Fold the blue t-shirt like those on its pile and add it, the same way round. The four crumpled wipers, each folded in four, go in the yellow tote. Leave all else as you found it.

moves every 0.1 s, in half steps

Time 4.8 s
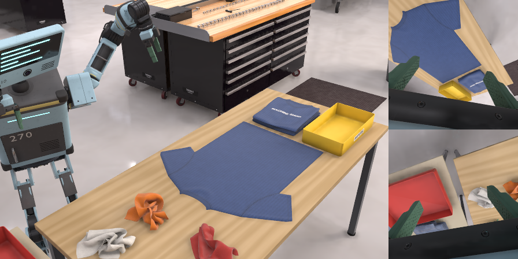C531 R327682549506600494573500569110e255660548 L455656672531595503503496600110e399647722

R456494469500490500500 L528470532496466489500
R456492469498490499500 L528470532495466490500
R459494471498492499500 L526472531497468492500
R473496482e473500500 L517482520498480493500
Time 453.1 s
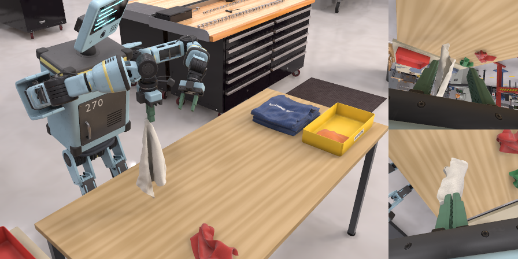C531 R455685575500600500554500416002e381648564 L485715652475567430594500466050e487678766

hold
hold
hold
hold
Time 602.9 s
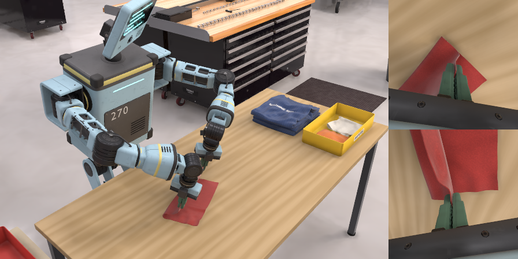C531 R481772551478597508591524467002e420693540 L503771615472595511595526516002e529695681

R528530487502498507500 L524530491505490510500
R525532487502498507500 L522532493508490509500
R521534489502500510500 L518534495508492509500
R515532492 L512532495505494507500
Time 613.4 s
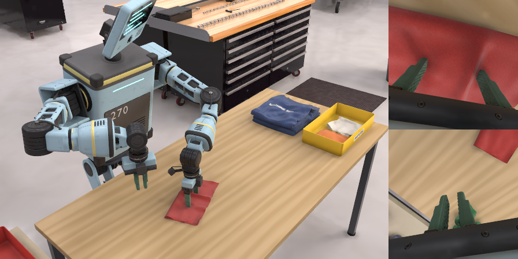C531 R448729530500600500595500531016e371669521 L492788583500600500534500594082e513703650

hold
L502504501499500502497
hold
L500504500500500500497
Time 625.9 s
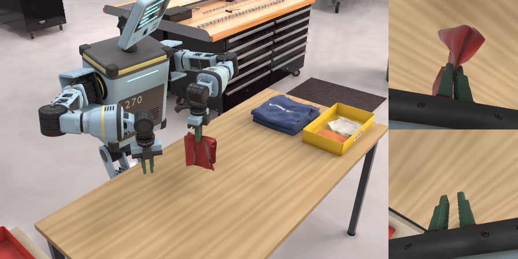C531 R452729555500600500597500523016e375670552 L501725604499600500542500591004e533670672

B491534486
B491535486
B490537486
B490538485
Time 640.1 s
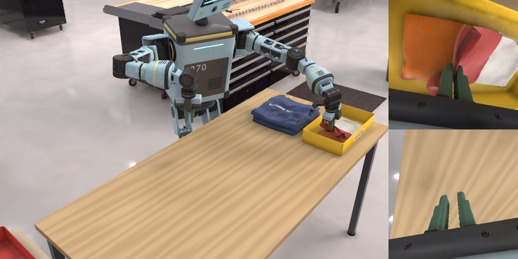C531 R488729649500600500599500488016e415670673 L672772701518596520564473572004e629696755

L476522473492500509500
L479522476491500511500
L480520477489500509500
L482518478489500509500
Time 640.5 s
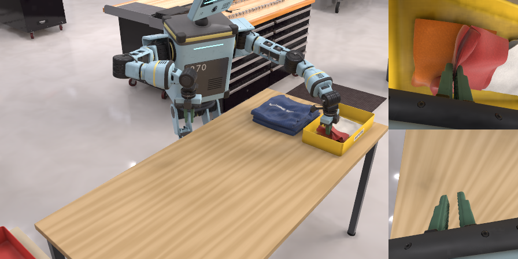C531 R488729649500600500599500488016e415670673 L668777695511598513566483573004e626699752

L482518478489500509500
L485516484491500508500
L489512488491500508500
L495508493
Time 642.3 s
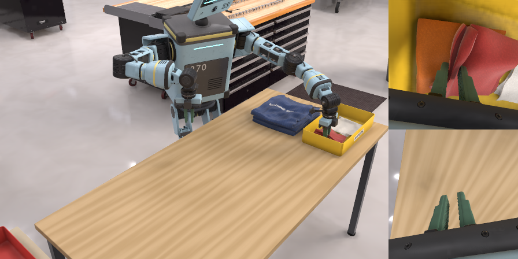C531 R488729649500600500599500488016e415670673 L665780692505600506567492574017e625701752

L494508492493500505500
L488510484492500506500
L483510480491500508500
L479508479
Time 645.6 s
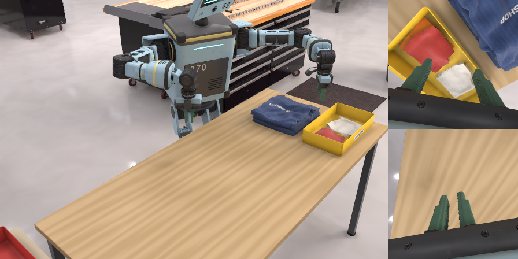C531 R488729649500600500599500488016e415670673 L657734716500600500500500600070e644679790

L500502500499410502500e500494500
L500500500499410502500
L501498498498410499500
L500500500500410500500
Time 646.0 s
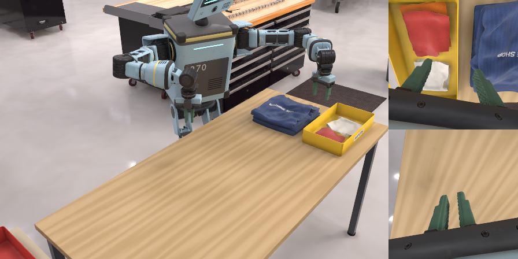C531 R488729649500600500599500488016e415670673 L657734716500600500437500578070e644679790

L500500500500410500500
L500500500500410500500
L500500500498410499500
L500500500498410499500e500494500
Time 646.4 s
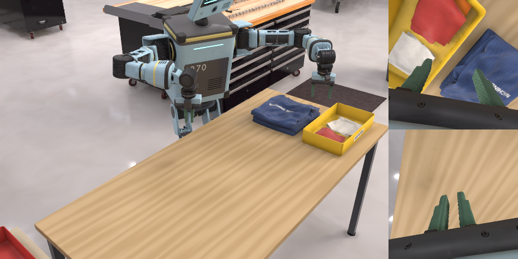C531 R488729649500600500599500488016e415670673 L657734715500600500403500523070e644679790

L500500500500408500500
L500500500499410502500
L500502500499410502500
L500500500500410500500
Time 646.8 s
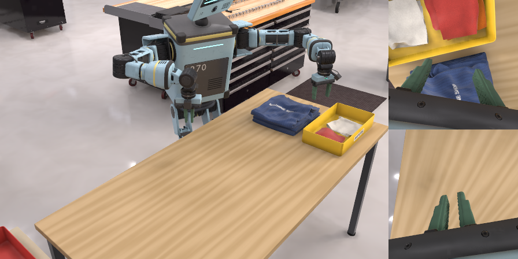C531 R488729649500600500599500488016e415670673 L657734716500600500410500457070e644679790

L500498500500410500500
L500500500498410499500e500494500
L500500500498410499500
L500500500500410500500
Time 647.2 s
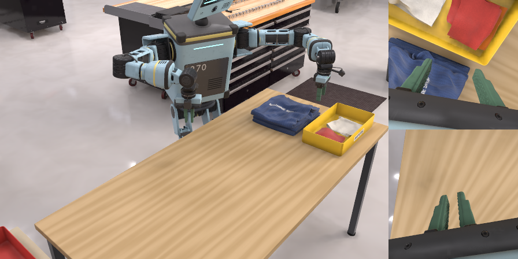C531 R488729649500600500599500488016e415669673 L657734715500600500456500410070e644678791

L500502500500410500500
L500500500500410500500
L500498500500410500500
L500500500499416502500
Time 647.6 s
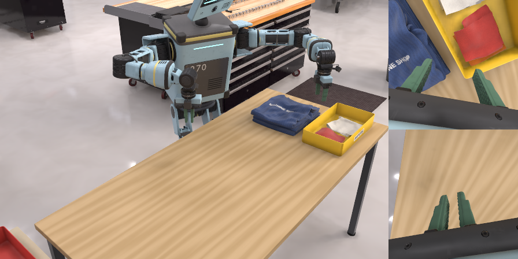C531 R488729649500600500599500488016e415670673 L657734716500600500522500402070e644679790

L500500500500448500500
L500500500500482500500
hold
L500500500500500500500
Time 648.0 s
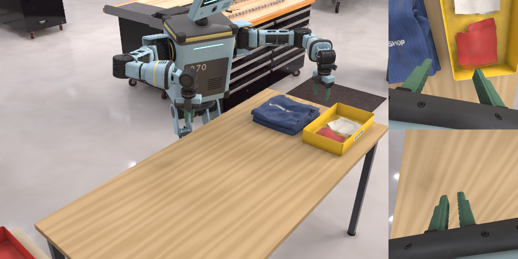C531 R488729649500600500599500488016e415670673 L657734715500600500544500410070e644679790

hold
L502502501
L512508505497498503500e500496506
L525516508493494508500
L538524512491488513500
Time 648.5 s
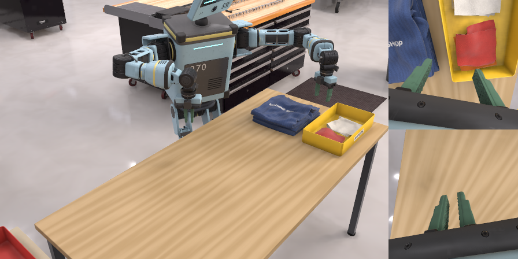C531 R488729649500600500599500488016e415669673 L660736717496600497547499412070e644679791

L546534517490484518500
L551540518488484519500
L552540517487484518500
L551542515487482518500
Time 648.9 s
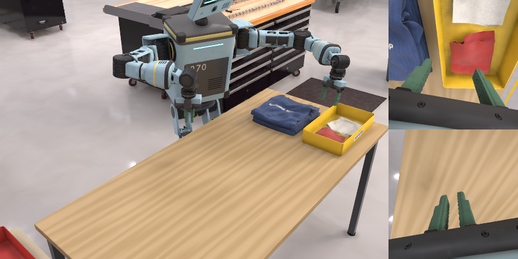C531 R488729649500600500599500488016e415669673 L671744720483598488558500418070e644683793

L548544513486482519500
L546548511486484519500
L545548510484486518500
L540550509484488515500
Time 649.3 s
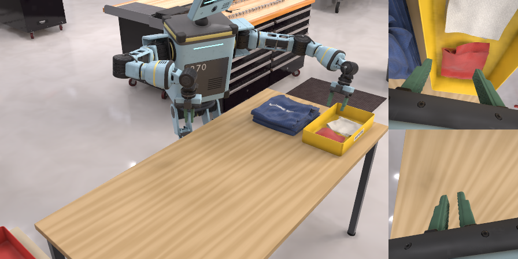C531 R488729649500600500599500488016e415669673 L681754722472592474567500426070e643689790

L536548508484488515500
L530542505488488514500
L523534504491490511500
L511520502
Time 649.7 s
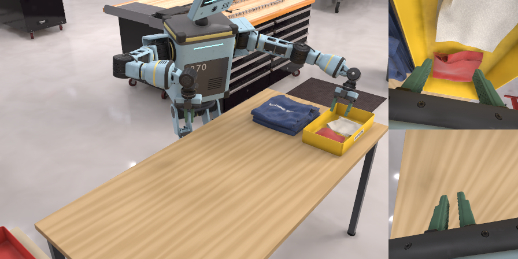C531 R488729649500600500599500488016e415669673 L687762723466587464572500431070e640697779

L504508501499498502500
hold
hold
L495506496503500497468
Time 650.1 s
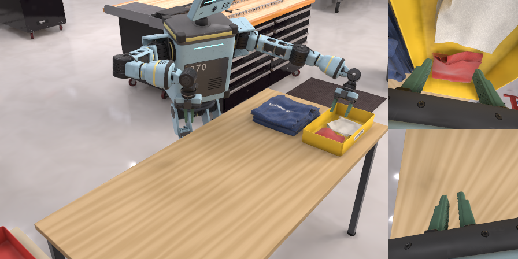C531 R488729649500600500599500488016e415669673 L687763723466587464572500431070e638698776

L489512488507498492500
L479522481511498491500
L473528476513498488500
L471530472517496483500
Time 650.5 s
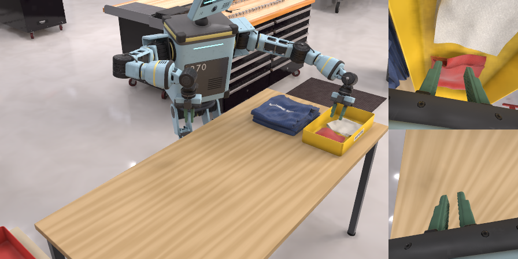C531 R488729649500600500599500488016e415669673 L682768719473592472573500432038e640697782

L473530473519496482500
L477530477516498485500
L480528483515500486500
L483528485513500488500
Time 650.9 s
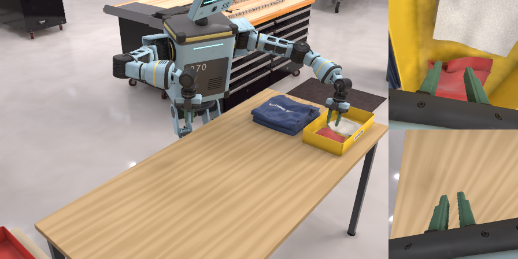C531 R488729649500600500599500488016e415669673 L677774715485597483574500433038e640696781

L487530491512500489500
L493530496
L496528499503500497500
L500526500
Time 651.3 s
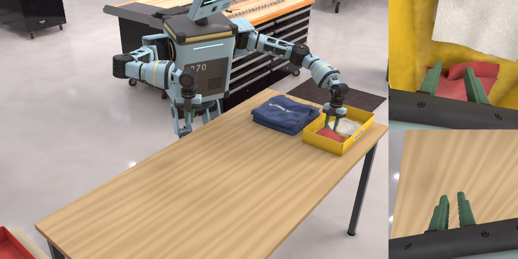C531 R488729649500600500599500488016e415669673 L676781714489599487574500433038e639698778

L500524500
L500520500
L500514500
hold
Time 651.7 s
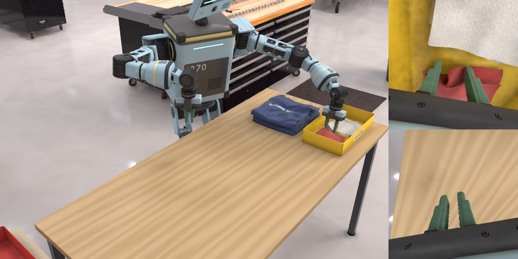C531 R488729649500600500599500488016e415669673 L676784714489599487574500433038e638701776

L500502500
hold
hold
L500500500500500500462
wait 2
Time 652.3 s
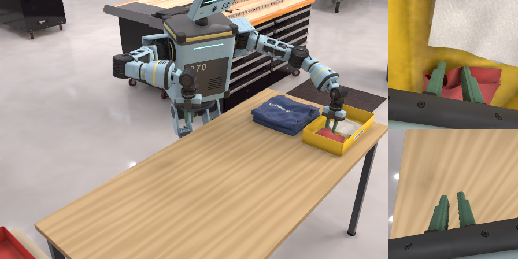C531 R488729649500600500599500488016e415669673 L676785714489599487574500433020e638701776

hold
hold
hold
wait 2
L500494500
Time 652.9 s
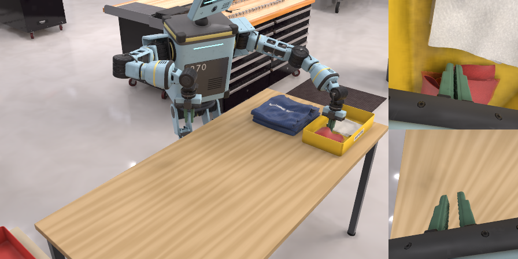C531 R488729649500600500599500488016e415669673 L676784714489599487574500433002e638701776

L500488503
L499480504
L499476504
L497474503
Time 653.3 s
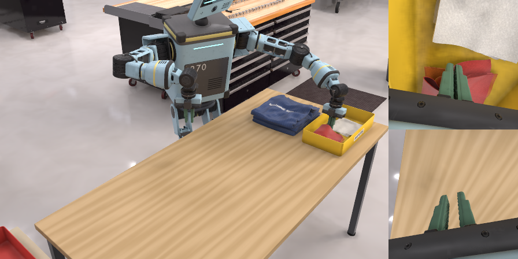C531 R488729649500600500599500488016e415669673 L676780715489599487575500433002e639699779

L498474506
L496472505e508476515
L496474505
L497478503
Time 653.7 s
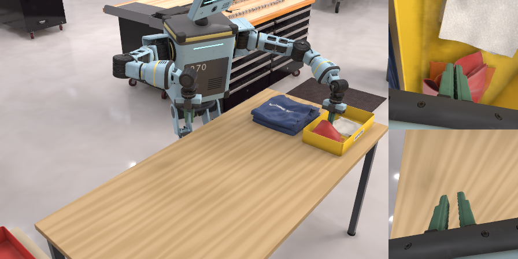C531 R488729649500600500599500488016e415669673 L675775716489599487574500433002e641694782

L500484503
hold
L500498500
hold
hold
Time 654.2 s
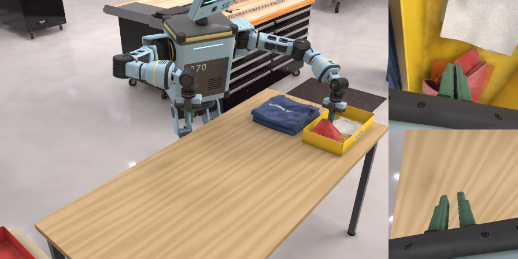C531 R488729649500600500599500488016e415669673 L675773716489599487574500433002e641693783

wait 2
L496500505503504503500
L493500508509510505500
L489500509516516506500
L489500509520520507500
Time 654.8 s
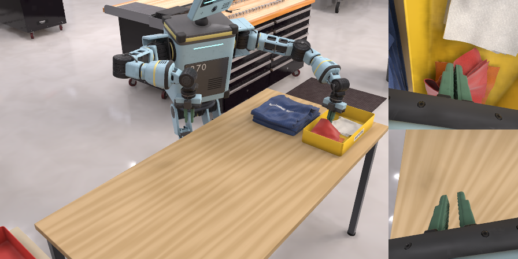C531 R488729649500600500599500488016e415669673 L674773717485599494570506429002e640694779

L493500505519518506500
L497504500516514506500
L502510494510510504500
L506518490
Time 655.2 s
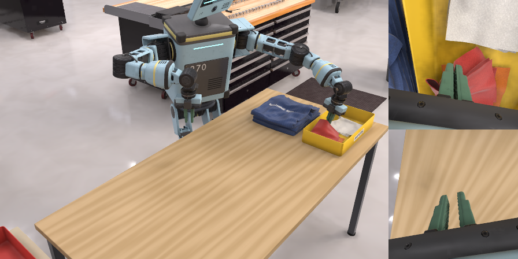C531 R488729649500600500599500488016e415669673 L673774717481598507561517423002e636696769

L511520488
L509518487
L510516485497500497500
L510518485497500495500
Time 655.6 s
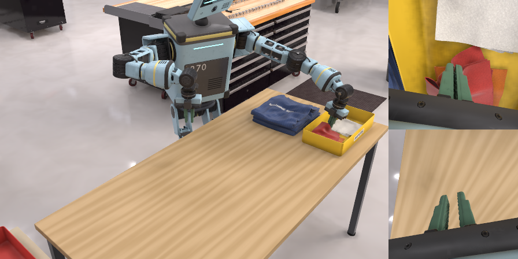C531 R488729649500600500599500488016e415669673 L675778714481598506561517422002e631701760

L512518484495500493500
L510518485495500493500
L506512490495500496500
L504508493497500497500
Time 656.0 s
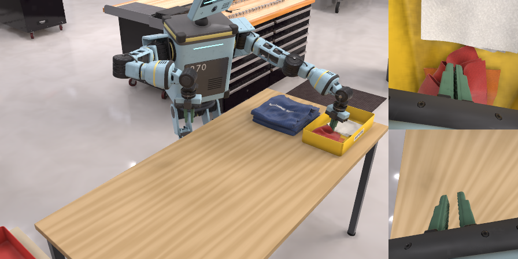C531 R488729649500600500599500488016e415669673 L677781711486599503562511422002e625705754

L503506497
hold
hold
hold
hold
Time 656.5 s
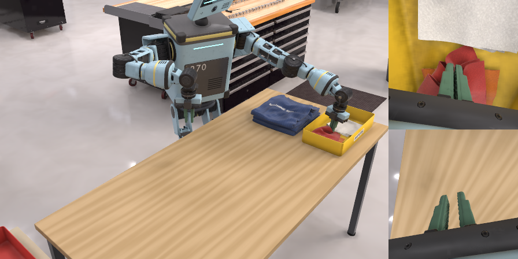C531 R488729649500600500599500488016e415669673 L677782711486599502562510422002e625705753

L508508499497496495500e528490535
L510516498494492489500e548482566
L507518504491488489500e545482569
L503516503489490491500e532488555
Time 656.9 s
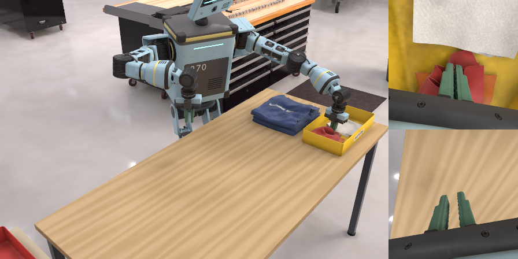C531 R488729649500600500599500488016e415669673 L679785711493600497567503426002e632703763

L503510503494494495500e518494531
Le506500511
L500504500
hold
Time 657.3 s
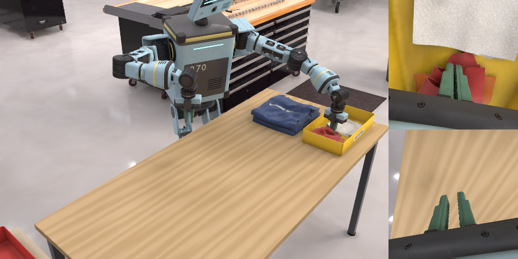C531 R488729649500600500599500488016e415670673 L679785711495600495568500427002e634702767

L502504501500500500520
hold
hold
hold
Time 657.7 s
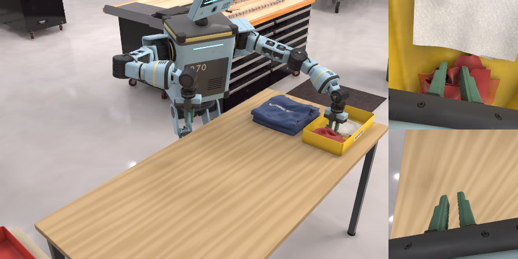C531 R488729649500600500599500488016e415670673 L679785711495600495568500427022e635702767

L500504500
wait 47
L500504500501500498520
hold
hold
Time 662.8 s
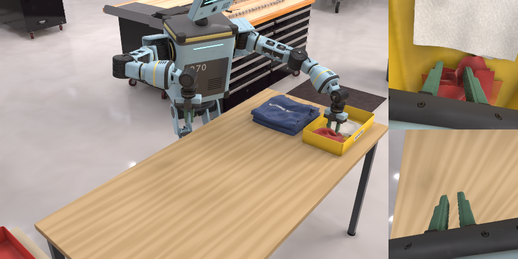C531 R488729649500600500599500488016e415670673 L679785711495600495568499427041e635701768

L500504500502500501500
hold
hold
hold
hold
